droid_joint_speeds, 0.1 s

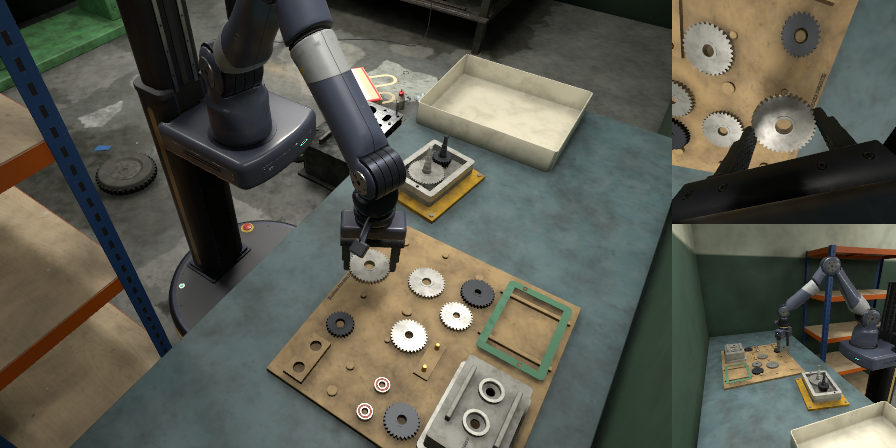R joints 18 47 82 0 51 39, 523 -155 87, 0 0 -100, -84 -54 0, 75. Torso joints 520. Base. Camera 800 -662 811, -39 56 -73, 82 58 0

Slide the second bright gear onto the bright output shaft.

[-0.40, -0.38, 0.30, -0.01, 0.06, 0.35, 0.41, 0.000, 0.000, 0.000, 0.00]
